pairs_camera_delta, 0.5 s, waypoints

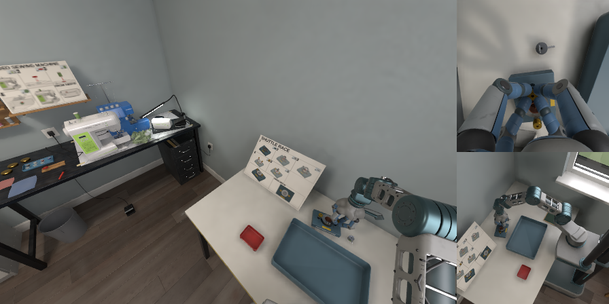R 554 347 765, 0 79 62, -99 10 -13, 12, tips 0 -16 157, 15 0 157, 0 16 158, -16 0 157. Base. Camera 1564, 0 -78 -62

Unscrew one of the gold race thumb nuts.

position x=+1 y=-1 z=+1 rotation rx=+0.2 ry=-19.6 rz=-16.0 grip=+7 thumb thumb_x=+0 thumb_y=-4 thumb_z=+0 index index_x=+5 index_y=+0 index_z=+0 middle middle_x=+0 middle_y=+5 middle_z=+0 ring ring_x=-5 ring_y=+0 ring_z=+0 | base forward=+0 left=+0 turn_left=+0.0
